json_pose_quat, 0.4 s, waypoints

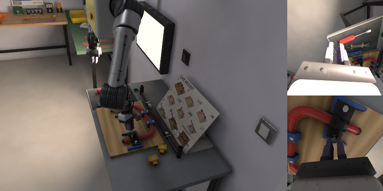R 42 -287 79, 12 -26 -96, -85 -52 3, 13. L -38 320 207, 0 0 -100, 83 -56 0, 14. Base. Camera -266 -1189 993, 31 75 -58, 94 -35 6
{"right": {"position": [0.042, -0.287, 0.079], "rotation": [0.085, 0.863, -0.484, 0.117], "gripper": 0.013}, "left": {"position": [-0.038, 0.320, 0.207], "rotation": [0.002, -0.882, -0.471, 0.001], "gripper": 0.014}, "base": [0.000, 0.000, 0.000]}

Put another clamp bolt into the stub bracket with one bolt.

{"right": {"position": [0.043, -0.290, 0.078], "rotation": [0.075, 0.855, -0.496, 0.131], "gripper": 0.000}}
